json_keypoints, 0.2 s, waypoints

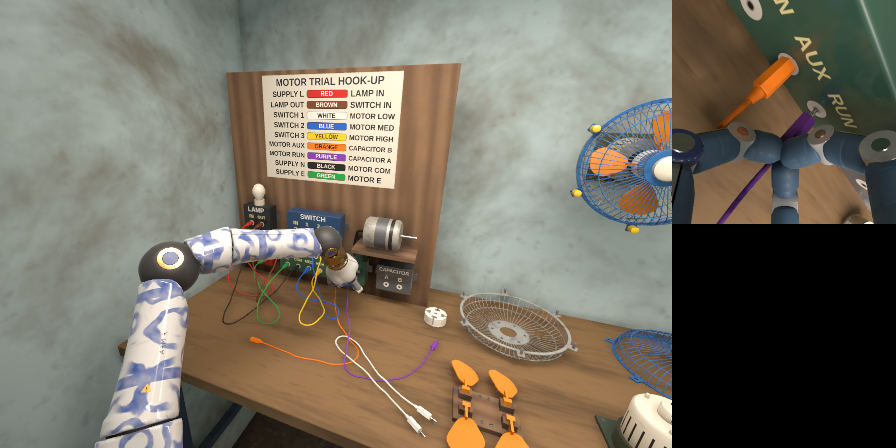R 695 -57 80, 63 -5 -77, 34 -88 33, 1, tips 0 -9 133, 5 3 131, -8 6 133. Base. Camera -65 -306 547, 88 35 -33, 37 -93 2
{"arm": {"points": [619.4, -50.7, 172.3, 691.8, -47.6, 76.1, 698.9, -66.0, 83.1], "thumb": [0.0, -9.4, 133.2], "index": [4.8, 3.1, 130.7], "middle": [-8.4, 5.8, 133.3]}, "base": [0.0, 0.0, 0.000]}

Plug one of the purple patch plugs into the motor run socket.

{"arm": {"points": [623.6, -50.9, 172.0, 696.3, -48.3, 76.0, 703.0, -65.9, 82.7], "thumb": [0.0, -3.4, 129.1], "index": [0.8, 0.1, 127.7], "middle": [-1.4, 0.8, 127.3]}, "base": [0.2, 0.0, 0.000]}
